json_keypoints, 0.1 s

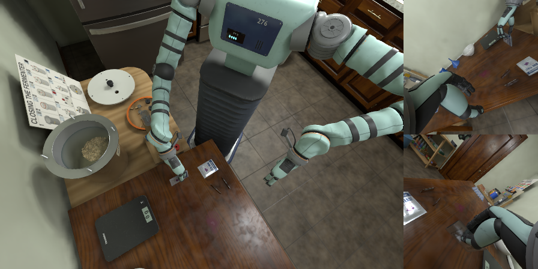R 541 -17 109, 15 16 -98, 49 84 21, 4, tips 13 29 104, 17 45 105, 4 46 106. L 411 290 222, 0 0 -100, -97 26 0, 32, tips 13 -17 104, 17 -61 105, 3 -62 105. Base. Camera 686 90 868, -42 -13 -90, -44 90 7
{"right": {"points": [522.7, -36.3, 226.3, 534.8, -27.4, 106.7, 546.5, -7.4, 111.7], "thumb": [13.2, 29.2, 103.7], "index": [17.3, 45.4, 105.3], "middle": [3.7, 45.6, 106.2]}, "left": {"points": [411.2, 289.9, 342.3, 385.5, 296.5, 222.4, 436.1, 282.8, 222.3], "thumb": [12.5, -16.7, 104.4], "index": [17.5, -61.4, 105.1], "middle": [3.3, -62.1, 105.4]}, "base": [0.0, 0.0, 0.000]}

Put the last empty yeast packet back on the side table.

{"right": {"points": [519.6, -31.3, 199.8, 527.1, -17.6, 80.4, 537.0, -0.8, 84.6], "thumb": [14.1, 41.6, 99.2], "index": [16.8, 35.4, 101.2], "middle": [3.7, 40.6, 104.1]}, "left": {"points": [411.4, 289.9, 342.3, 385.6, 296.7, 222.4, 436.5, 282.9, 222.2], "thumb": [12.5, -16.4, 103.7], "index": [17.4, -61.3, 105.0], "middle": [3.3, -62.3, 105.4]}, "base": [-0.2, 0.0, 0.000]}
